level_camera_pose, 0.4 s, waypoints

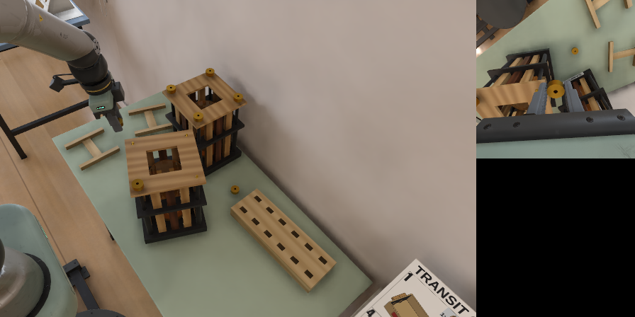R -265 684 650, 14 99 3, -20 0 98, 27. Base. Camera 985, 5 78 62, 100 -6 0
R434671412514599503480500598027 B500500500

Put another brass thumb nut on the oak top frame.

R439671410513599507451500587018
